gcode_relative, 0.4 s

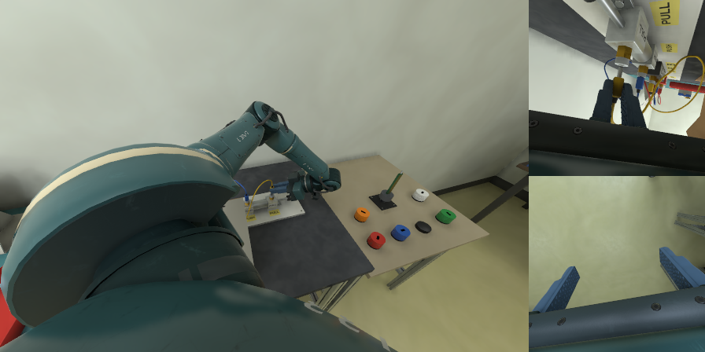R 275 -511 358, 0 0 -100, 0 100 0, 110. L 383 441 110, -54 70 -46, -79 -61 0, 13. Base. Head 55 41. Camera 78 69 585, 44 62 -65, 82 -57 0

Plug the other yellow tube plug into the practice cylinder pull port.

T2 G91 G1 X-0.1 Y0.1 Z-6.1 A0.0 B0.0 C0.0 S0.0
